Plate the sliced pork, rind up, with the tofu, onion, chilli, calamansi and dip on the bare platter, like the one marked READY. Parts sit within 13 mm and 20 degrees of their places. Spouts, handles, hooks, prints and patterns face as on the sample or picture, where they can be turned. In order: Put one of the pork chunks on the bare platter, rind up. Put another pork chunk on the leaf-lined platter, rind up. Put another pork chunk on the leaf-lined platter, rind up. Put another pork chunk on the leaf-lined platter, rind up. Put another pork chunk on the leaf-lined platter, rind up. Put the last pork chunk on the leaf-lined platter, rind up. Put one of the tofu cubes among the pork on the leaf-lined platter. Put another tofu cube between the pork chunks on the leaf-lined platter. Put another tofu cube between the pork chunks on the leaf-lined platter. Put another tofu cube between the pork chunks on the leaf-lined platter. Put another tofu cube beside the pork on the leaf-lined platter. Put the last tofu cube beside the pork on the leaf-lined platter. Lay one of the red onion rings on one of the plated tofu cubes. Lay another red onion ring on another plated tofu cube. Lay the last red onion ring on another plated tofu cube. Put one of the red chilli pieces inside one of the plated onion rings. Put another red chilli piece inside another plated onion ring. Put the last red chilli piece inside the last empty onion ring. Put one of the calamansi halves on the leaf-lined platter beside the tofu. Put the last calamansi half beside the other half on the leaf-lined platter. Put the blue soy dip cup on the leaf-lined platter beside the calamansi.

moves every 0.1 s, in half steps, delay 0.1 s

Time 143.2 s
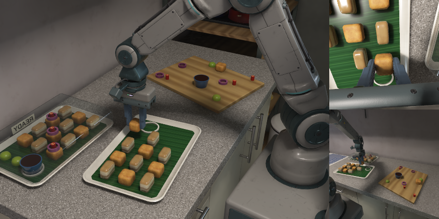C532 R478655476500600500408500540033e544546446

hold
R498512499
R494526498
R496540499
R498546499
R500538500
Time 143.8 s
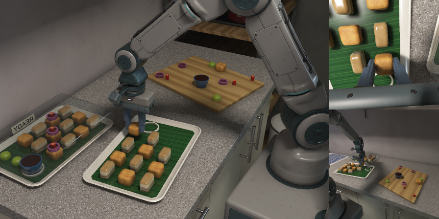C532 R477660476500600500408500540033e541548447

R500524500
R500512500
R500506500500498500514
hold
hold
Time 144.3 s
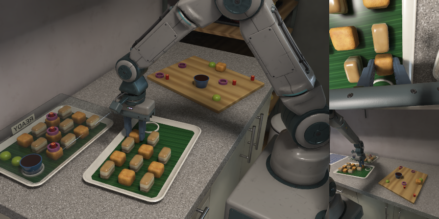C532 R477666475500600500408500540040e538550447

hold
hold
hold
R502478501
R504458506500502500500
R522446532500506500500
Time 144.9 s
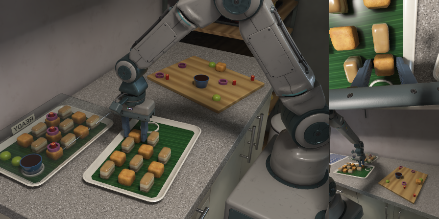C532 R477665475500600500408500540047e539550447

R542450560500512500500e538478512
R556464580500522500500
R559478583500532500500
R559490583501538498500
R555494582501540498500
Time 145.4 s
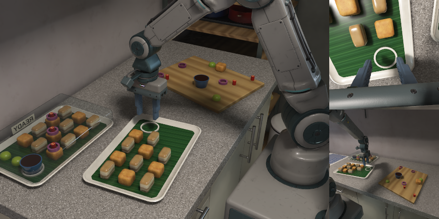C532 R487654490500600500415500553047e548545451

R556498580500540500500
R555498582500540500500
R555498582500540500500
R554500580500540500500e494506523
R554500580500540500500e492508523
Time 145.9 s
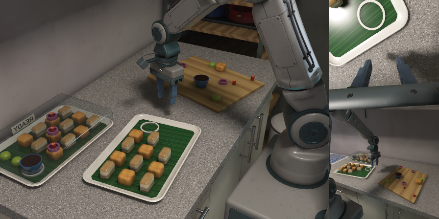C532 R502653511500600500439500579047e550544458

R556500580501540498500
R557500583501540498500
R555500582500540500500
R554500580502540501500
R556500580502540501500
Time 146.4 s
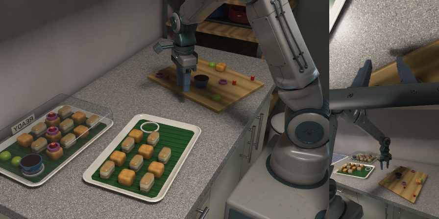C532 R516653532500600499471501596047e548547466

R554500580500538500500e483522541
R555500582500538500500
R554500580501540498500
R556500580501540498500
R556500580500540500500
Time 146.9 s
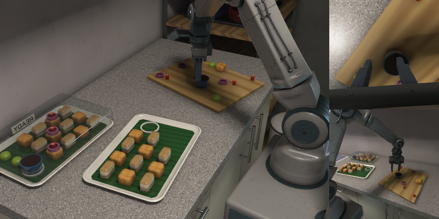C532 R530653553500600500506500600047e545552477

R555502582502540501500
R556502580502540501500e494536557
R556502580500538500500e494540562
R556504585500534500500e501544566
R556506585503530499500
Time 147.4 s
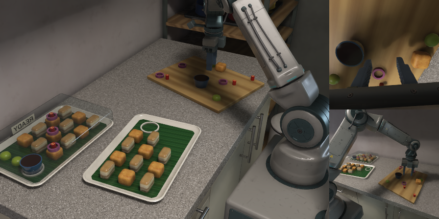C532 R544654574500600499541501591047e543561493

R547510569502520501500
R534510547
R517508523500502500500
R505504508
hold
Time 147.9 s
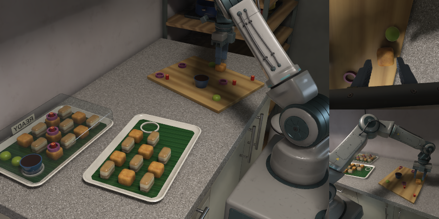C532 R555656589500600499554501584047e546570506

hold
R502510501
R501522503500500500497
R501532503500500500496
R500534500
